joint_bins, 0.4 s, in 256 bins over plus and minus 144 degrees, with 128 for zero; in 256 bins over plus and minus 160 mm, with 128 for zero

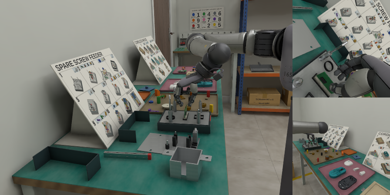R joints 92 58 87 132 -129 -104 106, 441 -168 86, 4 -7 -100, 80 -60 8, 15, tips 12 26 105, 20 53 105, 6 53 105, -9 34 53. Torso joints 686. Base. Camera 880 512 369, -37 -88 -30, -91 41 -6

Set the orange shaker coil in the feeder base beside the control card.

135 141 132 131 136 137 107 135 128 123 128 128 133 128 128 133 128 128 128 128 128 128 128 128
